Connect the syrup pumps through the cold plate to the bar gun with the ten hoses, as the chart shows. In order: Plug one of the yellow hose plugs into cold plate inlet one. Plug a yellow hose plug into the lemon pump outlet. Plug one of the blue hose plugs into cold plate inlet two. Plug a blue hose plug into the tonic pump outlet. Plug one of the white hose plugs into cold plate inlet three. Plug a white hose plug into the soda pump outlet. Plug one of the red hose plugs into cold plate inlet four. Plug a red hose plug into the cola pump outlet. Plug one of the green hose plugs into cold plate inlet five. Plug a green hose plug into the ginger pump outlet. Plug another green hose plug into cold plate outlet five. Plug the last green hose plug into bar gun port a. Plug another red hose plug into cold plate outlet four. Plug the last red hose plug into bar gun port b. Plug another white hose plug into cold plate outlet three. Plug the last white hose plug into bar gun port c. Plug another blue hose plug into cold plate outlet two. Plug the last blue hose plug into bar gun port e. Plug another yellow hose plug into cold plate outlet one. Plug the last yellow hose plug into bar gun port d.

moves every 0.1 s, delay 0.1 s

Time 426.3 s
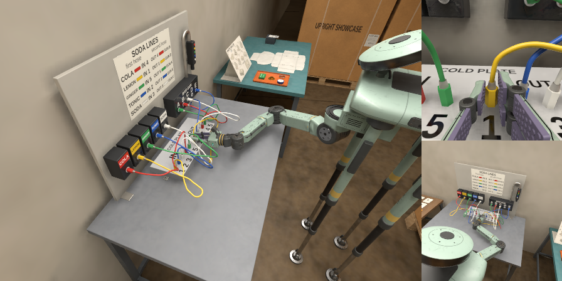C542 R479711493408518535535498594017e600702535

R501500499502500505500
R501499499502500505500
R501498499
hold
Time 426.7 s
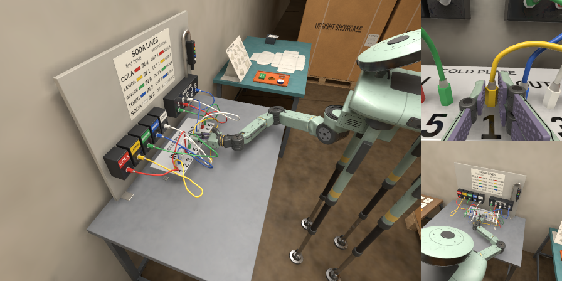C542 R479711493408515535535497594016e601703535

hold
R501498499500500501511
hold
hold
hold
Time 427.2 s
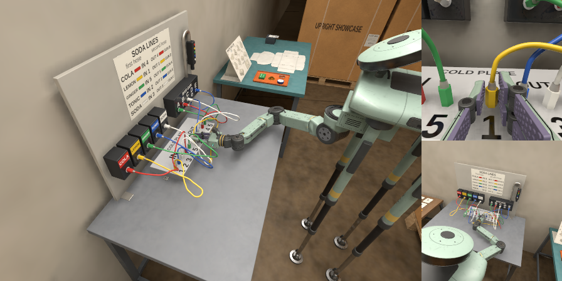C542 R479710493407514535535498594021e601703535

hold
hold
R502500500
R507499498
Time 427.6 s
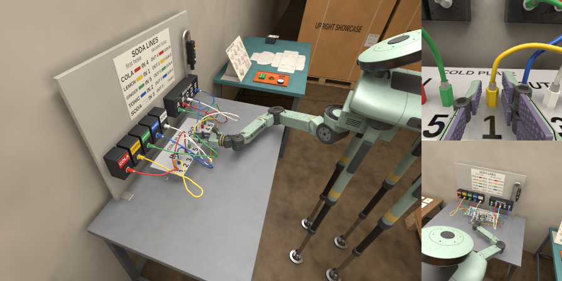C542 R479710493407514535535498594028e601703535

R515498494499500498504
R524497491498499494500
R531495489495498487500
R534495487491497479500
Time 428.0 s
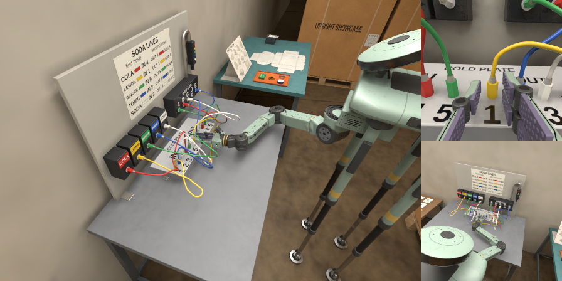C542 R487709490408520534534498594032e604701538

R535494486489496473500
R536492485488495470500
R534483486489496472500
R528471488491496478500
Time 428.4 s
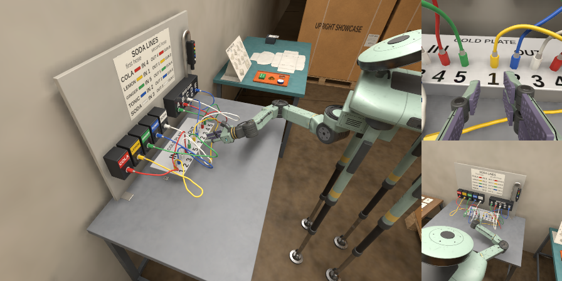C542 R500707485419553525529500596032e605693540

R519458491494497485500
R509450496497499492500
R503449498
R500455499
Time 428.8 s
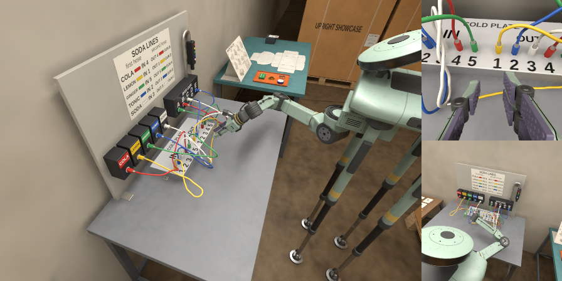C542 R509691482432571516526503597032e601680540

R500467500
R500478500
R500488500
hold
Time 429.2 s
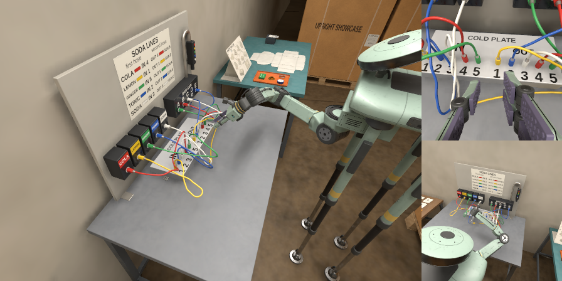C542 R509676482432572516526503597032e598672538

hold
hold
hold
B501500500
B509502500
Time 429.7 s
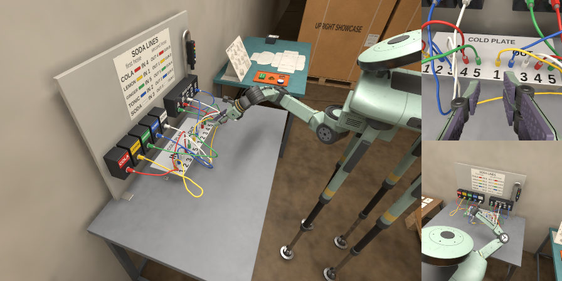C542 R509675482432572516526503597032e598671538

B523505500
B539508500
B550511500
B555512500
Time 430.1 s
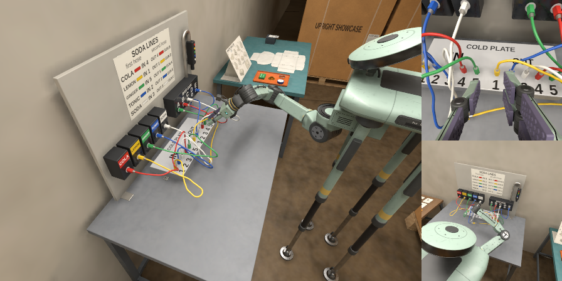C542 R498675486432571516526503597032e590671541

B552511500
B545509500
B533507500
B516504500
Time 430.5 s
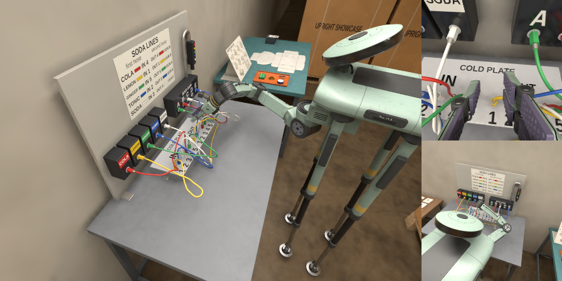C542 R478676494432572516526503597032e569671549

hold
hold
hold
hold
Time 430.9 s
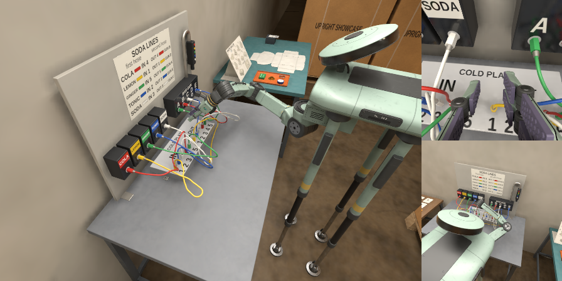C542 R476675494432572516526503597032e565671550

hold
hold
R505501497495504498500
R511502494489508495500e498499499
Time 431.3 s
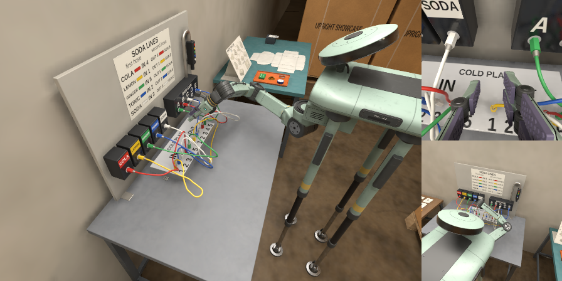C542 R476675494432572516526503596032e565671550

R518503490482514492500e503482500
R524505487477521488524e507472502
R527510486475525486500e507474501
R526515487476526485500e505485501
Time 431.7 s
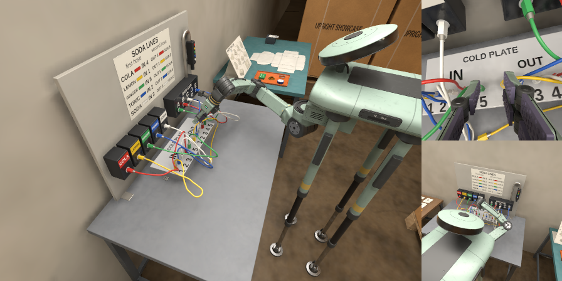C542 R484677490446584509550523583033e566665550

R523520489478527484500e505488501
R521523490479528482500e502494500
R518525491481529481500
R515527492483529481500
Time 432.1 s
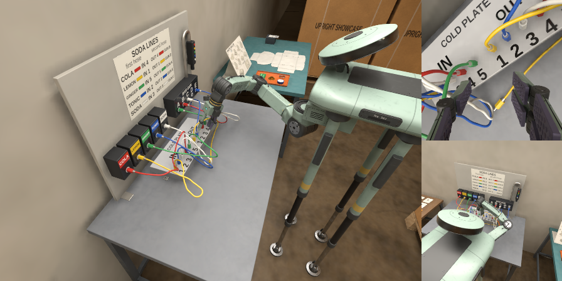C542 R494686485468595498583529548056e568660551

R513529493486530480500e494510498
R511529494488529480500e499498499
R508530496492523483500
R506530498495515489500e500508501
